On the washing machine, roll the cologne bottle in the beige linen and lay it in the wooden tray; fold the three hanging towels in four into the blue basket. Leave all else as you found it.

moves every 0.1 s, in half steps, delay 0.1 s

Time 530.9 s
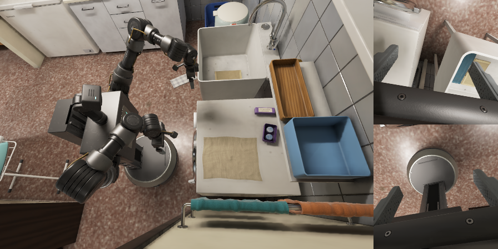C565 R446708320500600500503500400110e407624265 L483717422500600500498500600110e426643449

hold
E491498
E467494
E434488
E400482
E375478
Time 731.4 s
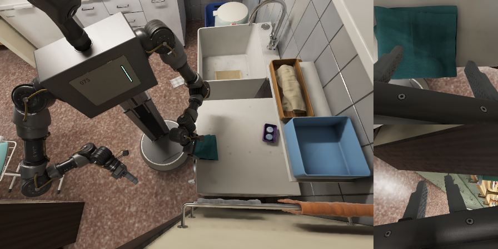C565 R408725273564559450546419464028e314676270 L492743318542590491478501403096e495706394

L536508533499476503504
L529506528499480503500
L522504522500484500500
L512502512
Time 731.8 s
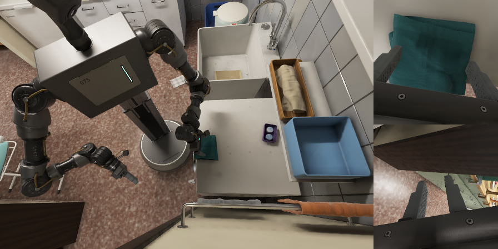C565 R408725273564559450546419464028e314676270 L498744324540591497492500400100e495707400

L505500506500496500500
hold
L500500500
hold
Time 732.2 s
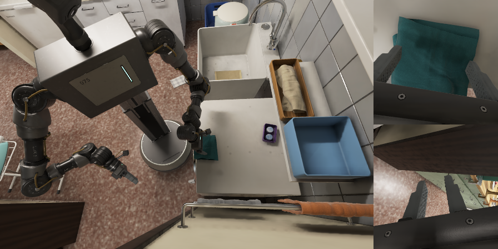C565 R408725273564559450546419464028e314676270 L499744325540591498495500400100e495707401

L500502500
L500506500
L500514500500500500497
L500522500500498500500
L500528500500498500496
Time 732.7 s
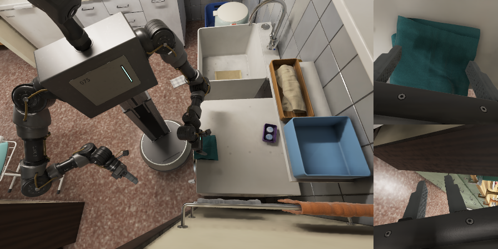C565 R408725273564559450546419464028e314676270 L499746325540591498495500400100e495707401

L501532502500496500500
L501534502
L499532503
L498526501500498500496
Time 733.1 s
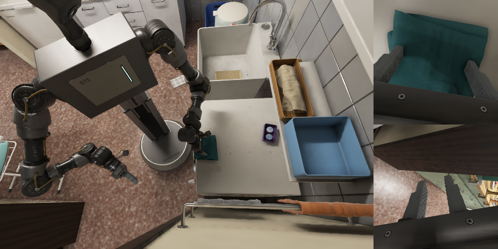C565 R408725273564559450546419464028e314676270 L499752325541591499497500400096e496706401

L498518501
L500512500
hold
hold
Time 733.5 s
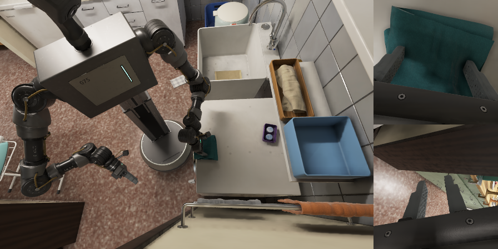C565 R408725273564558450546419464028e314676270 L499755326541591499498500400092e496706401

hold
L500506500500500500497
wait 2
L500504500
hold
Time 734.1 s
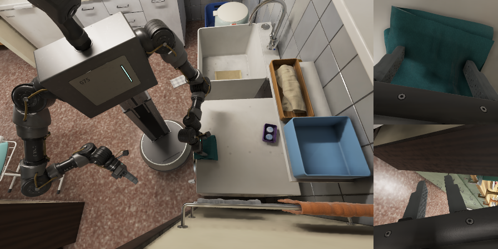C565 R408725274564558450546419464028e314676270 L499755326541591499498500400092e496706401

hold
L500506500501500502497
hold
L500504500501500502497
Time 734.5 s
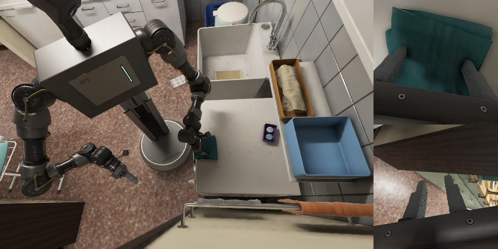C565 R408725274564558450546419464028e314676270 L499755325541591499498500400086e496706401

hold
L501506502500500500497
L501506502
L501504502500500500497
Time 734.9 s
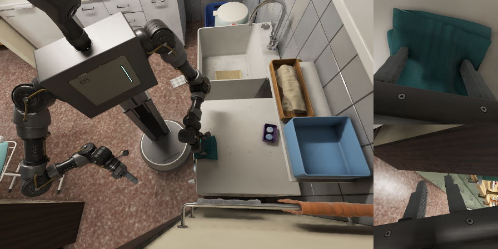C565 R408725273564558450546419464028e314676270 L499755325541591499498500400081e496706401

hold
L501506502502500499497
hold
L500504500501500502497
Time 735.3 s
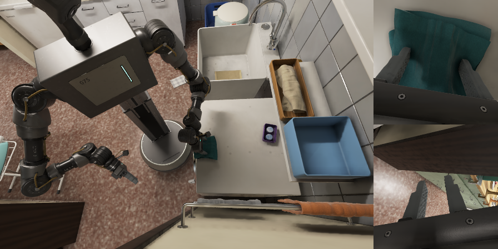C565 R408725274564558450546419464028e314676270 L499755325541591499499500400076e496706401

L500504500501500502500
L500506500500500500497
hold
L501504502500500500497
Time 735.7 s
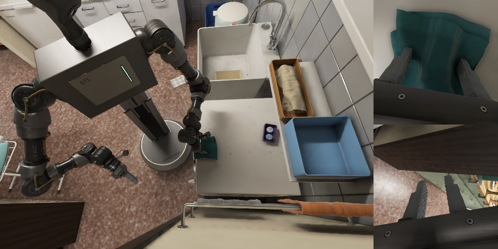C565 R408725274564558450546419464028e314676270 L499755325541591499499500400070e496706401

hold
L501506502501500502497
hold
L502506499501500502497
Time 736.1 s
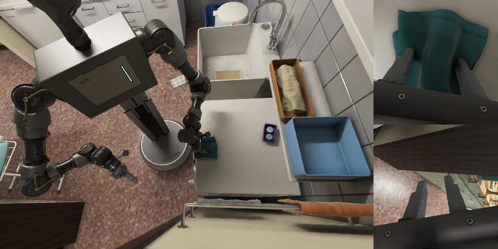C565 R408725273564558450546419464028e314676270 L499755325541591499499500400065e496706401

hold
L501504502500500500497
L501504502
L501506502502500499497
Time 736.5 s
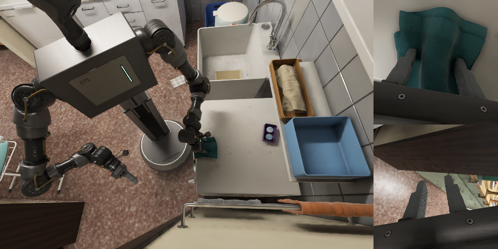C565 R408725274564558450546419464028e314676270 L499755325540591499499500400059e495706401

hold
L501504502500500500497
hold
L503506501501500502497
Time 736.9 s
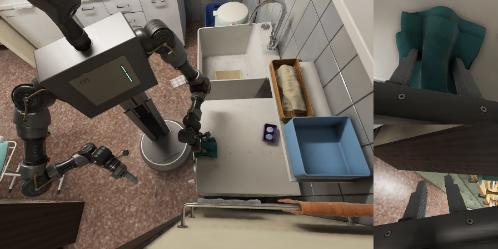C565 R408725273564558450546419464028e314676270 L499755325541591499499500400054e496706401

hold
L500504500500500500497
hold
L503506501500502500497
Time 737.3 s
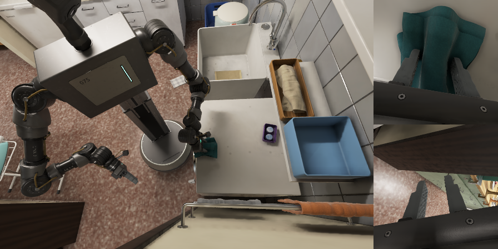C565 R408725274564558450546419464028e314676270 L499755325541591499499500400049e496706401

hold
L501504502503500501497
hold
L500506500500500500497
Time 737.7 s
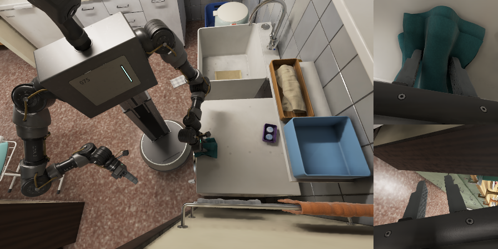C565 R408725274564558450546419464028e314676270 L499755325541591499498500400044e496706401

hold
L501504502500500500497
hold
L500506500501500502497
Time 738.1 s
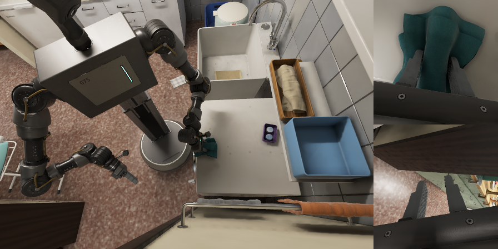C565 R408725274564558450546419464028e314676270 L499755325541591499499500400039e496706401

hold
L501504502500500500497
L501504502
L501504502502500499497
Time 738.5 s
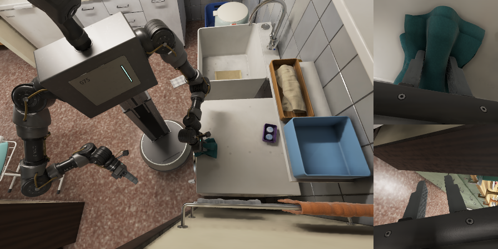C565 R408725274564558450546419464028e314676270 L499755325541591499499499400034e496706401

hold
L500506500501500502497
hold
L501504502500500500497
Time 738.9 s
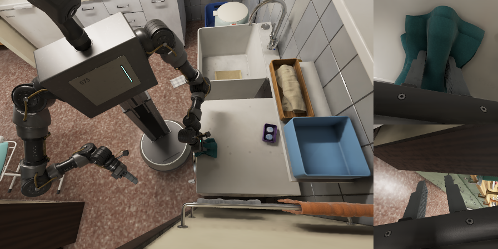C565 R408725273564558450546419464028e314676270 L499755325541591500499500400029e496706401

hold
L503504501500502500497
hold
L501506502501500502497
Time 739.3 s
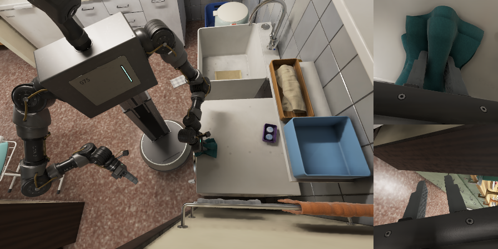C565 R408725273564558450546419464028e314676270 L499755325541591499499500400026e496706401

hold
L500506500502500499497
hold
L501504502500500500497
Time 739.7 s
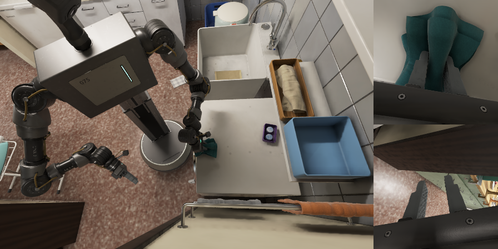C565 R408725274564558450546419464028e314676270 L499755325541591499499500400023e496706401

hold
L501504502501500502497
hold
L500506500500500500497
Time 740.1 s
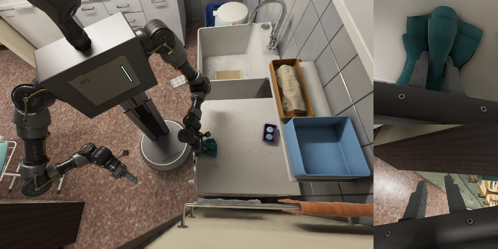C565 R408725273564558450546419464028e314676270 L499755325541591499499500400021e496706401

hold
L501504502500500500497
hold
L504496498
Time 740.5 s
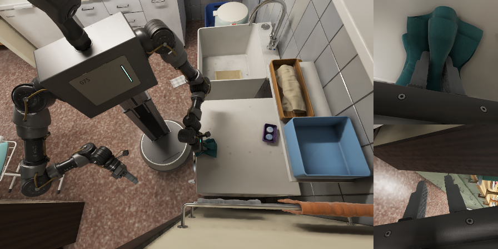C565 R408725274564558450546419464028e314676270 L499755325541591499499500400020e496706401

L507486496500502500500
L513474494497504499497
L515464490
L522458485495506498497
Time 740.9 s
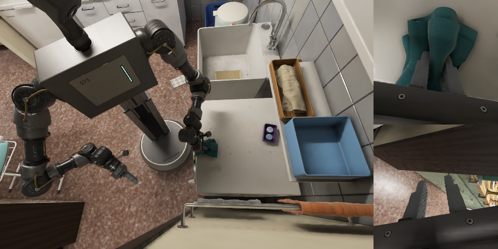C565 R408725273564559450546419464028e314676270 L501752325541591498497499400019e496706401

L527454478495508498500
L538452472494512496497
L545450464494512496500
L552448461491514495500
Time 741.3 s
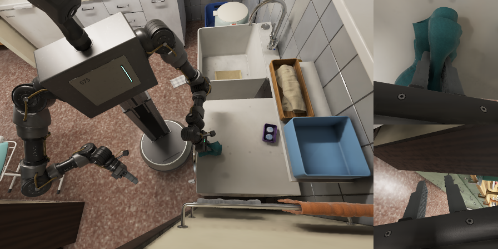C565 R408725273564559450546419464028e314676270 L506743320542590493491496400018e497706400

L554444460491516495500
L554442460491516495500
L552440461493514495500
L550438462492510493500
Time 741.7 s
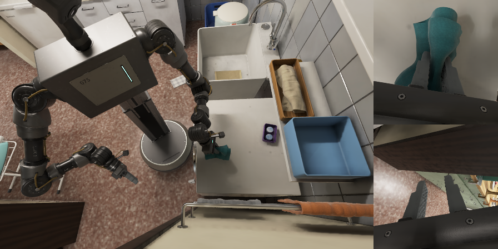C565 R408725273564559450546419464028e314676270 L517732313543589484482491402018e497705397

L551432464491508491500
L555424462490508489500e523484466
L557418461490508489500e526482463
L556412459489506487500
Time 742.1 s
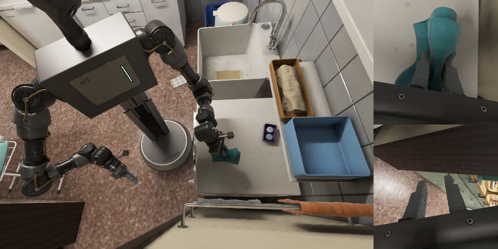C565 R408725273564559450546419464028e314676270 L527719305547585477476487404018e499704390

L557408458488506486500
L556408459488506486500
L555412462490506485497
L551416464490506485500
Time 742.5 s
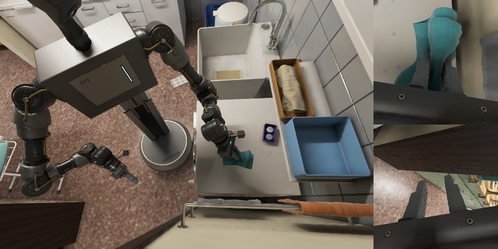C565 R408725273564559450546419464028e314676270 L538702297553579469471483406018e505699382

L548422467490504485500
L540432473490504489500
L533442477493504490500
L523458484494504492500
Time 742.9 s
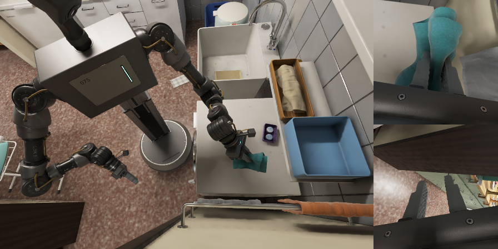C565 R408725273564559450546419464028e314676270 L546687292559572463467480408017e511694375

L515470490
L506486495
L503494496499500498500
hold
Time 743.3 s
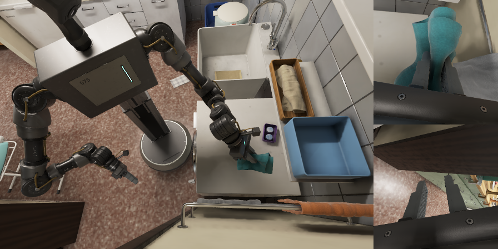C565 R408725273564559450546419464028e314676270 L549682290561570461465479408017e512691372

hold
hold
hold
hold
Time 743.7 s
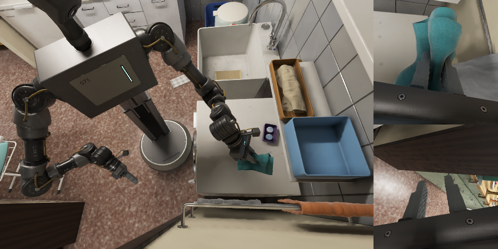C565 R408725273564559450546419464028e314676270 L549682289561569462466480408017e513691373

hold
L504490498499502498500
L507476496498504496500
L515456490497504495500
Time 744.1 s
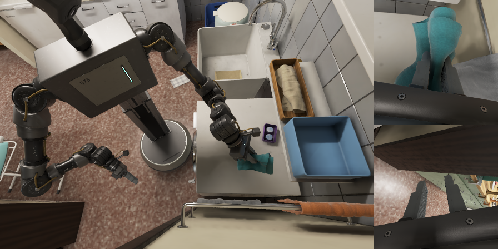C565 R408725273564559450546419464028e314676270 L550681289561569461465480409017e513691372

L522442487498504492500
L530426483496504488500
L536420482496506488500
L541414484496506488500
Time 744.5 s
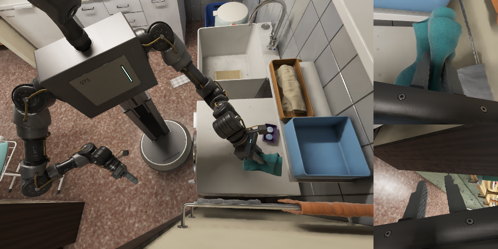C565 R408725273564559450546419464028e314676270 L554670287564565459462480410017e515687368

L544416485498506487500
L546422489498504487500
L547432490499502489500
L549444496501500493500
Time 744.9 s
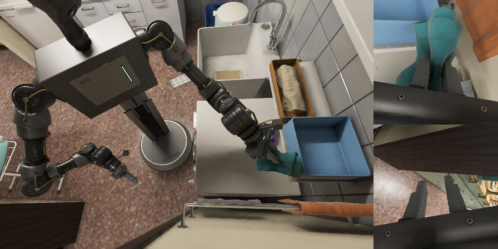C565 R408725273564559450546419464028e314676270 L563654284568559456458483411017e519680361

L555450499504500494500
L562456503509498496500
L567462505513496496500
L567470505513494496500
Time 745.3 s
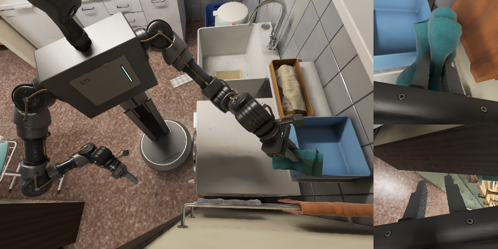C565 R408725273564559450546419464028e314676270 L574645284570559459458487410017e523672357

L565480506512494496500
L560490508511492499500
L558498514510490502500
L555502517507486505500
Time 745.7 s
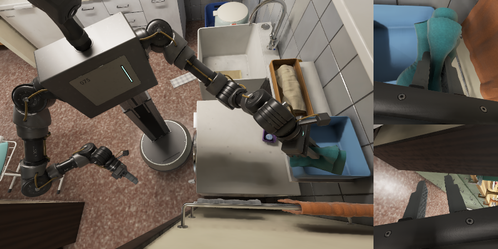C565 R408725273564559450546419464028e314676270 L586642285573561468463495407017e529663356

L553504521506484508500
L547506524505482511500
L545506524506480513500
L541508524504480513500
